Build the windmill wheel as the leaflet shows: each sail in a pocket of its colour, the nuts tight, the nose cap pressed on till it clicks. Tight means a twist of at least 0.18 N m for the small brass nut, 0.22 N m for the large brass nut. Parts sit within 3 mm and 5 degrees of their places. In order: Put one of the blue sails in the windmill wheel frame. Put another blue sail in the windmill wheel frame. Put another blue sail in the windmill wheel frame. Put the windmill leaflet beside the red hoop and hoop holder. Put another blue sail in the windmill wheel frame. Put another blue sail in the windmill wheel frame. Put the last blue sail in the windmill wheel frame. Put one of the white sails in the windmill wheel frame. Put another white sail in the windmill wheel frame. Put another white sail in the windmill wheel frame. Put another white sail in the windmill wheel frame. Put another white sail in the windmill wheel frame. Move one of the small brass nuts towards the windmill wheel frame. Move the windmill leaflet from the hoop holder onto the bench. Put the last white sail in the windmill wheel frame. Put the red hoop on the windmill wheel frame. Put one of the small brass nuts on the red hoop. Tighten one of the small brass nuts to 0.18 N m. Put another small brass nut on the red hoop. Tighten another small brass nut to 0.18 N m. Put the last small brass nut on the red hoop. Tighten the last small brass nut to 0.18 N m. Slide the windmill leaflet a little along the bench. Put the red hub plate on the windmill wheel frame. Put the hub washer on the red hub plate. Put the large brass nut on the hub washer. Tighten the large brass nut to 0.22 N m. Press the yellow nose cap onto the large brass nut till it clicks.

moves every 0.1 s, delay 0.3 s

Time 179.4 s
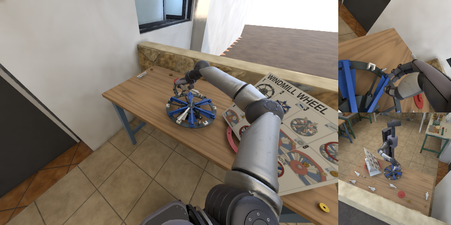C546 R509602385499600502418498557016t513525604i520554605m505554605r492534555e566564309 E474546

B570510499
B573510499
B574511500
B575511499
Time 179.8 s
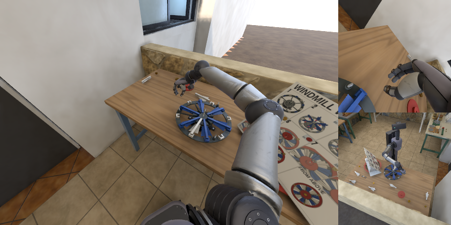C546 R510602385499600502418498557016t513525604i520554605m505554605r492534555e568564305 E474546

B576511499
B575510499
B574510500
B572510500
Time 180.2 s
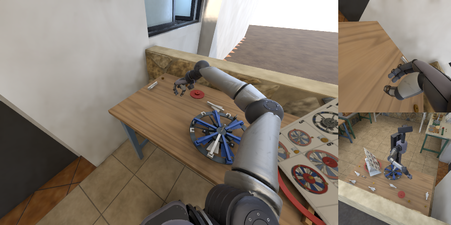C546 R510602385499600502418498557016t513525604i520554605m505554605r492534555e569564305 E474546

B569510499
B565509499
B561508499
B556508500
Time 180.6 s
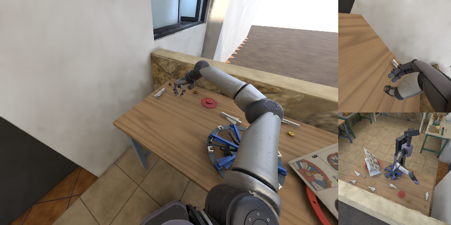C546 R510602385499600502418498557016t513525604i520554605m505554605r492534555e567564308 E474546

B551507500
B545507500
B539506499
B532505499
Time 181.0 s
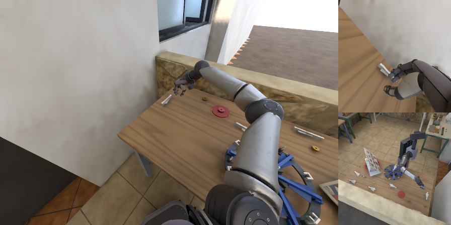C546 R510602385499600502418498557016t513525604i520554605m505554605r492534555e568564305 E474546

B525503500
B518502500
B511501500
hold
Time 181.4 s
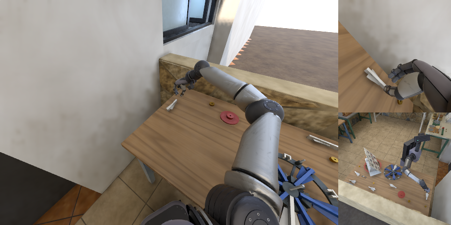C546 R510602384499600502418499557016t513525604i520554605m505554605r492534555e568564307 E474546

hold
hold
hold
hold
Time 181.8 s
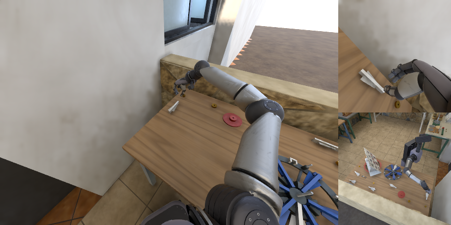C546 R510602385499600502418498557016t513525604i520554605m505554605r492534555e567564308 E474546

R496503515499498499500t500493500i499507500m500507500
R494509529499497499500t500489500i499511500m500511500
R492524535499496499500
R492538530i500505500
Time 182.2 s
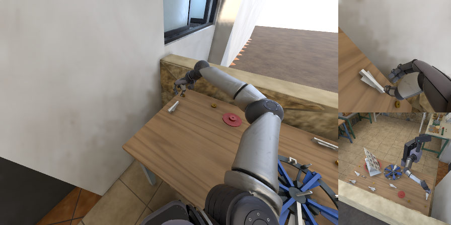C546 R509602386499600502418499557018t513524604i520555605m505555606r492534555e565564309 E474546

R495545518500498500500
R498541509
R499528502
hold
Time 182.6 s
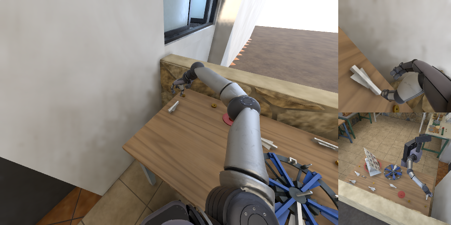C546 R508610395500600500416500554037t512514604i520564605m505564606r492534555e555566314 E474546

R499504499
hold
hold
hold
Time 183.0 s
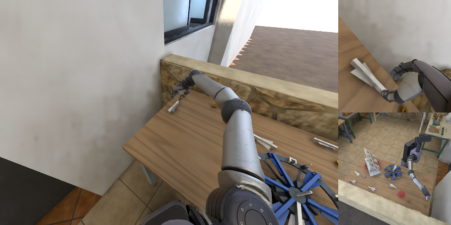C546 R507620397500600500416500554038t512514604i520564605m505565606r492534555e552571316 E474546

hold
hold
R500498499
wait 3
R499510498t500504501i500496500m500495500
R499521497500499500500t500505501i500495500
R499529496t500505500i500495500m500494500
R499528497t500506500i500495500m500494500
R499519498t500505500i500495500m500494500
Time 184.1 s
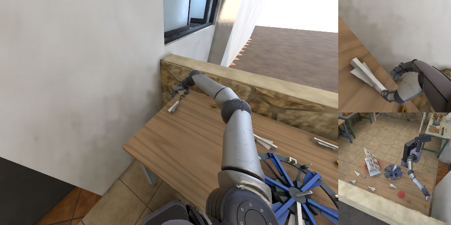C546 R507620397500600500416500554036t512514604i520564605m505564606r492534555e552571316 E474546

Rt500505500i500495500m500494500
Rt500505500i500494500m500494500
Rt500505500i500494500m500494500
Rt500505500i500494500m500494500
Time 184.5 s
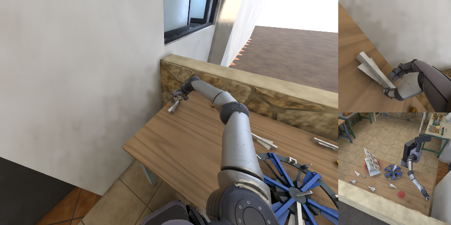C546 R507630396500600500415500553021t513522605i520556605m505555606r492534555e552575317 E474546

Rt500506500i500494500m500494500
Rt500506500i500494500m500494500
Rt500501499m500499499
Rt500507497i499497498m500496497
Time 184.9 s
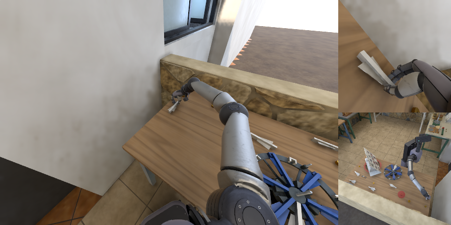C546 R507630396500600500415500553009t513527605i520549606m505548606r492534555e552575317 E474546

Rt501513495i499495497m500494496r500500498
Rt502518494i498494497m499493496
Rm499493497r500500497
R500497499t502516495
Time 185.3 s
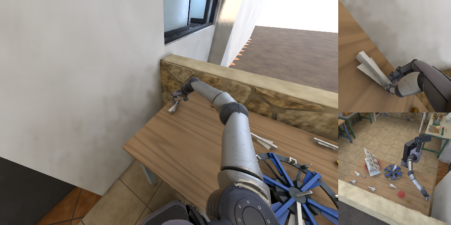C546 R507630396500600500415500553006t512528605i520546606m505547605r492534555e552575317 E474546

R500493499r500500498
R500482499i499492497m500492496r500500498
R499469499e502489498
R499454499t501514495r500500498e502484497
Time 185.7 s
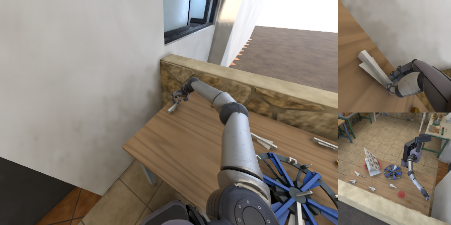C546 R507630396500600500415500553005t513529604i519547606m505547606r492534553e552575317 E474546

R499445498e500481499
R499441498t501515495r500501498e497479500
R500445498
R500461499
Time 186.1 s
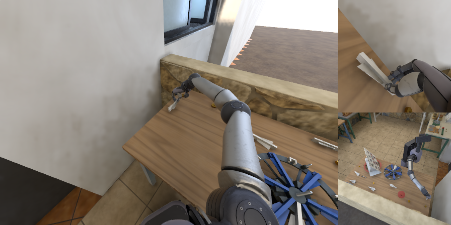C546 R507620396500600500415500553005t513529605i520547605m506547605r492534550e552570316 E474546

Rr500501498
hold
R499498499
hold
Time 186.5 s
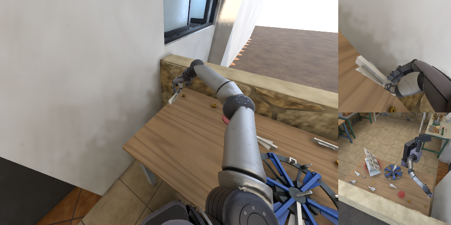C546 R507604396500600500415500553005t513529605i520547605m506547605r492535549e551565316 E474546

hold
hold
hold
B498502494
B494506484
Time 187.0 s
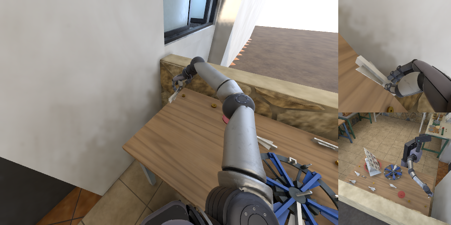C546 R507603396500600500415500553005t513529605i520547605m506547605r492535547e551565316 E474546

B489510472
B484514460
B480518449
B477522440
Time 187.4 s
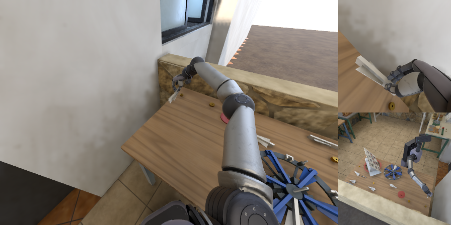C546 R507603396500600500415500553005t513529605i520547605m506547605r492535547e551565315 E474546

B475525433
B473527426
B471529421
B470530418
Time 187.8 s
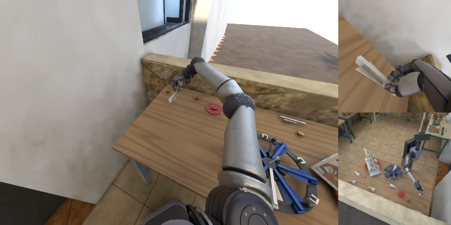C546 R507603396500600500415500553005t513529605i520547605m506547605r492535547e551565315 E474546

B469531417
B470530418
B471529421
B472527425
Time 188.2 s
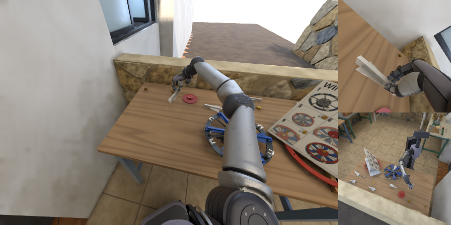C546 R507603396500600500415500553005t513529605i520547605m506547605r492535547e550565316 E474546

R499499500500500499500 B474525431
B477522439
R499499499 B481519448
B484515459
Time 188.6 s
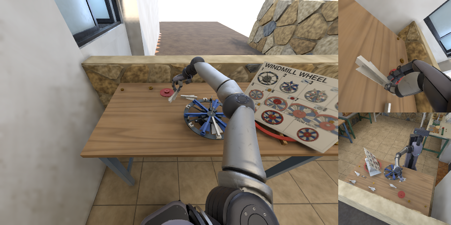C546 R507603396500600500415500553005t513529605i520547605m506547605r492535547e551565316 E474546

B488511470
B493506482
hold
hold
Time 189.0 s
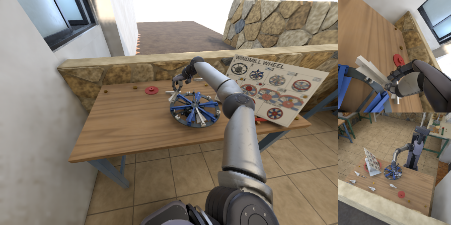C546 R507603396500600500415500553005t513529605i520547605m506547605r492535547e550565318 E474546

Rm499493497r500501500
hold
hold
R505493484500503500500
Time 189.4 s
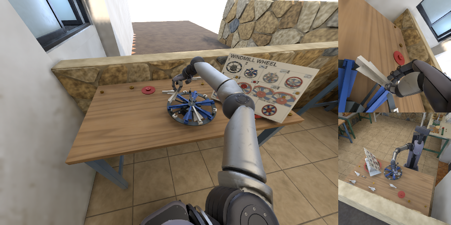C546 R507603396500600500415500553005t513529605i520547605m505547605r492536547e551565315 E474546

R511490468500506500500
R520490451500510500500
R524495441500513501500
R525504446500516501500
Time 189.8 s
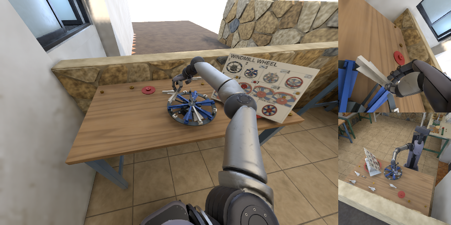C546 R508603394501600500416501554005t513529605i520547605m505547606r492536547e552565315 E474546

R523512457500518501500
R518522475500516501500
R511529490499512501500
R505524498
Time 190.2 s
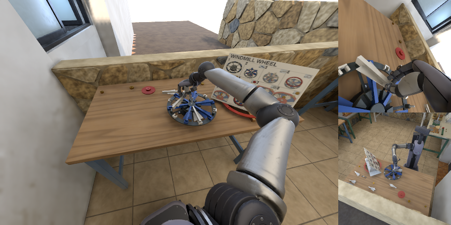C546 R515602378500600501425500566005t513529605i520547605m505547606r492536547e573564304 E474546

hold
R500505500
hold
hold
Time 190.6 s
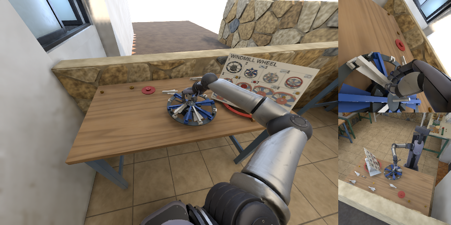C546 R519610374499600500435499576005t513529605i520547605m505547606r492536547e580569297 E474546

hold
hold
R500500499499499503500
R500501500497499506500
R501503501495498509500
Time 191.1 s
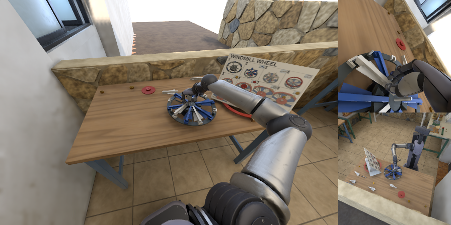C546 R520611374499600500435500576005t513529605i520547605m505547606r492536547e580569297 E474546

R501503501494498510500
R501504501494498511500
R501503501495498510500
R501506500497499507500
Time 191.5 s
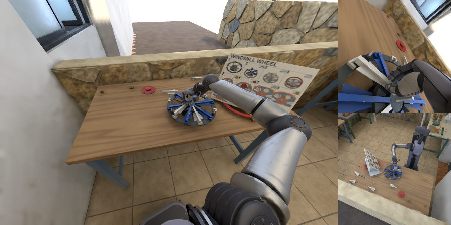C546 R520612374491599495433498574005t513529605i520547605m505547606r492536547e580570297 E474546

R500507499
R500509499
R499509499500500501500
R499509499
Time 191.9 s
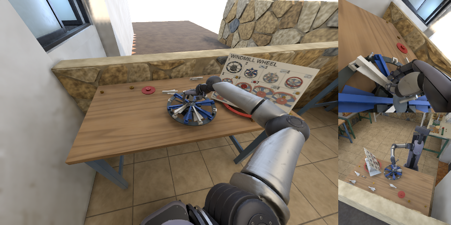C546 R520613374482598491432495574005t513529605i520547605m505547606r492536547e580571297 E474546

R499508499t500515495
R500506499
hold
hold
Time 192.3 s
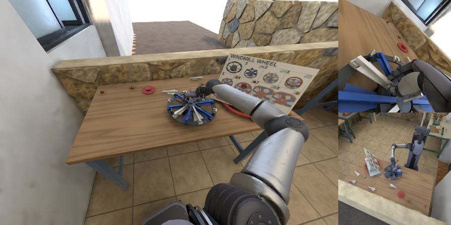C546 R520616374481598490432494574005t513529605i520547605m505547606r492536547e580571298 E474546

hold
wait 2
R499500500t500508498i499496499m500497499
Rt501500500i500499500m500499500
Rt500499500i500502500m500502500
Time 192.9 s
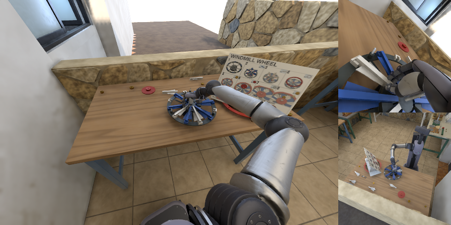C546 R520617374481598490433494574005t512529605i520547605m505547606r492536547e581572297 E474546

Rt500498500i500503500m500503500
Rt500497500i500504500m500505500
Rt500496499i500506500m500508500r500499502
Rm500509500r500498505
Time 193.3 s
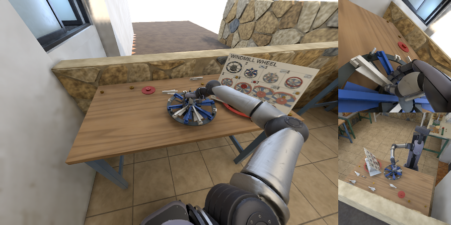C546 R520617374481598491433494574008t513527605i520548606m505547606r492536547e581572298 E474546

R499499500t500500499m500509501r500498506
R499493500t500501500i500501500m500509502r500499505
R499485500r500499504
R499476500m500506502
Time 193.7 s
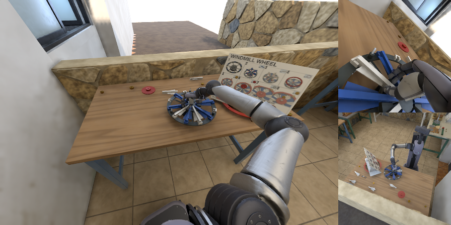C546 R520617374481598491433494574016t513523604i520554606m505551604r492535550e580572298 E474546

R499468500
R499465499m500497500
R499465499m500496499e498496502
R499474499m500496499
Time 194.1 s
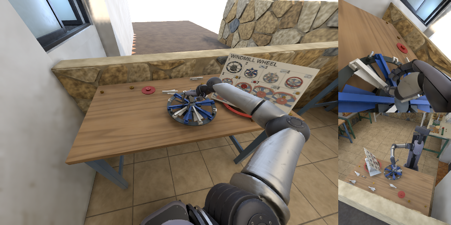C546 R520611374481598490433494574019t513524604i520554606m505559606r492533555e581570297 E474546

hold
hold
R499498499
hold
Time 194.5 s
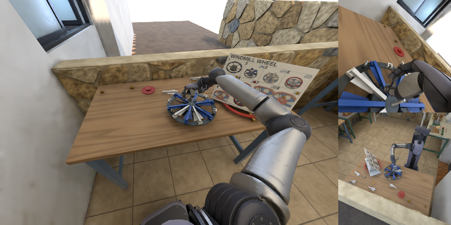C546 R520602374481598490433494574017t513524604i520554606m505555605r492533555e580569298 E474546

hold
B504499500
B516497500
B532493500
B545490500
B552488501
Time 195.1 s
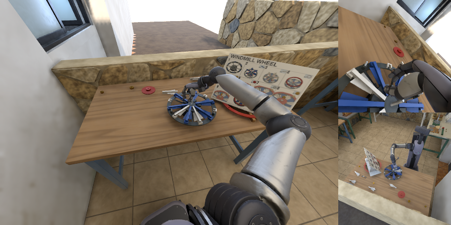C546 R520602374481598491433494574017t513524604i520554606m505555605r492533555e580569300 E474546

B552489501
B544491500
B530494500
B514497500
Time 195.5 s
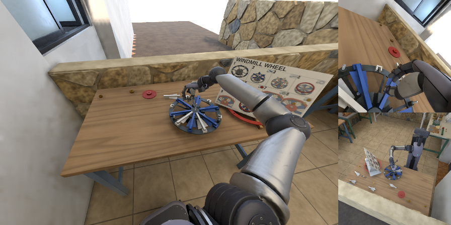C546 R520602374481598490433494574017t513524604i520554606m505555605r492533555e580569300 E474546

hold
hold
hold
hold
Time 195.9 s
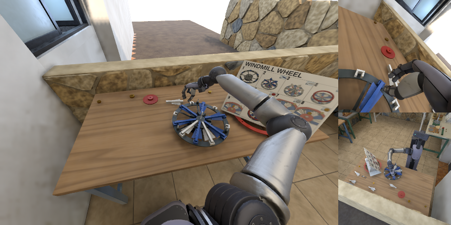C546 R520602373481598490433495574017t513524604i520554606m505555605r492533555e581569296 E474546

hold
hold
hold
R493499506501505499500t500496500i500504500m500504500
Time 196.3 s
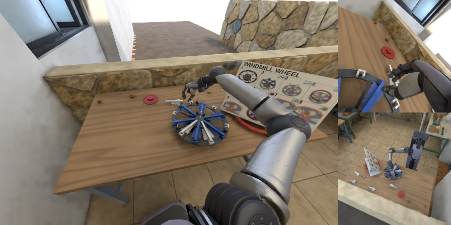C546 R520602374481598490433494574017t513524604i520554606m505555605r492533555e580569298 E474546

R486499515502511497500t500490500i500510500m500510500
R479499523502517495500
R475499527502520494500t500493500
R474499528502522494500
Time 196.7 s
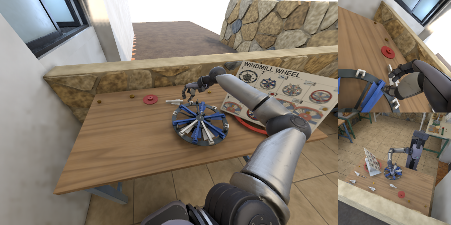C546 R520602374481598491433494574019t513524604i520555606m505555605r492533555e580569298 E474546

R473499529502522494500
R473500530502522493500
R472502530502522493500
R472507530501522493500
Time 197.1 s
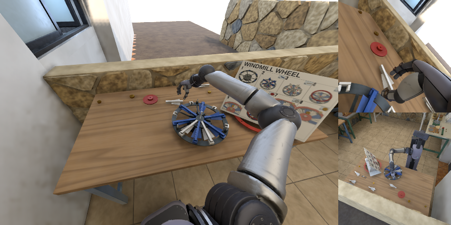C546 R513602383486599496450497586037t513514605i520564606m505564605r492533555e573564303 E474546

R473513530501522493500e448495522
R475524528500521494500
R478533524500518495500
R484540516500513496500
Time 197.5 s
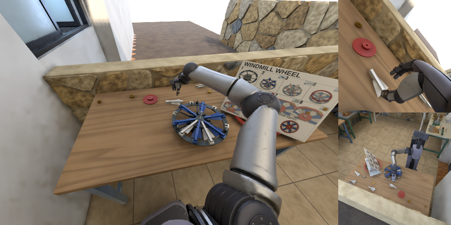C546 R503604394494600500475499597038t512514605i520564606m505565605r492533555e555558312 E474546

R491539509500508497500
R496527503
R499514501
hold
